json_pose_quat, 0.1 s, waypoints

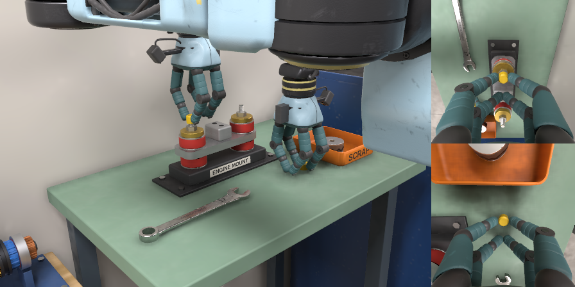R 385 -103 16, 0 0 -100, -100 0 0, 16, tips 18 -16 131, 19 17 131, -19 7 131, -19 -7 131. L 493 41 126, 0 0 -100, 100 0 0, 12, tips 19 14 131, 19 -14 132, -19 -6 130, -19 6 130. Base. Camera -119 495 346, 73 -59 -35, -64 -77 -4
{"right": {"position": [0.385, -0.103, 0.016], "rotation": [0.001, 0.706, -0.708, 0.001], "gripper": 0.016, "thumb": [0.018, -0.016, 0.131], "index": [0.019, 0.017, 0.131], "middle": [-0.019, 0.007, 0.131], "ring": [-0.019, -0.007, 0.131]}, "left": {"position": [0.493, 0.041, 0.126], "rotation": [0.001, 0.707, 0.707, 0.001], "gripper": 0.012, "thumb": [0.019, 0.014, 0.131], "index": [0.019, -0.014, 0.132], "middle": [-0.019, -0.006, 0.130], "ring": [-0.019, 0.006, 0.130]}, "base": [0.000, 0.000, 0.000]}

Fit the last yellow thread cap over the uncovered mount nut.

{"right": {"position": [0.386, -0.103, 0.017], "gripper": 0.000, "thumb": [0.018, -0.009, 0.129], "index": [0.019, 0.007, 0.128], "middle": [-0.019, -0.001, 0.127], "ring": [-0.019, 0.001, 0.127]}, "left": {"rotation": [0.003, 0.704, 0.710, 0.001], "gripper": 0.000, "thumb": [0.019, 0.009, 0.129], "index": [0.019, -0.003, 0.128], "middle": [-0.019, 0.001, 0.127], "ring": [-0.019, -0.001, 0.127]}}
